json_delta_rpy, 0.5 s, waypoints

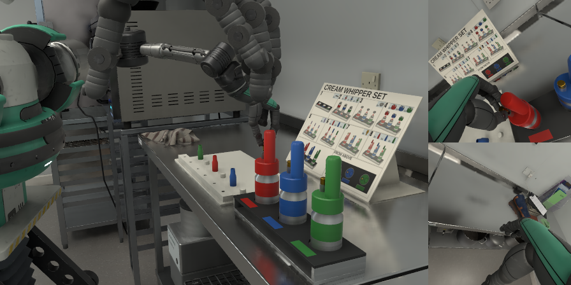R 339 -403 398, -1 0 -100, 98 -19 -1, 96, tips 15 -12 123, 21 106 124, 4 106 125, -13 107 122, -28 104 102. L 515 248 187, 2 1 -100, -92 -38 -2, 3, tips 15 -37 125, 24 -55 125, 6 -56 125, -10 -43 56, -22 -42 51. Base. Camera 351 -692 426, 5 97 -25, 100 -6 -3

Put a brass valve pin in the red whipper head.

{"right": {"position": {"x": 0.8, "y": 0.1, "z": -0.7}}, "left": {"position": {"x": -0.1, "y": -2.0, "z": -14.0}, "rotation": {"roll": 0.2, "pitch": -0.2, "yaw": -0.6}, "grip": 0.00, "thumb": {"thumb_x": -1.9, "thumb_y": -9.2, "thumb_z": -3.1}, "index": {"index_x": -0.5, "index_y": 2.2, "index_z": -0.8}, "middle": {"middle_x": 0.6, "middle_y": 7.5, "middle_z": -3.8}, "ring": {"ring_x": -0.3, "ring_y": 0.6, "ring_z": 0.2}, "little": {"little_x": 0.4, "little_y": 0.0, "little_z": 0.2}}, "base": {"forward": -0.1, "left": -0.1, "turn_left": 0.0}}
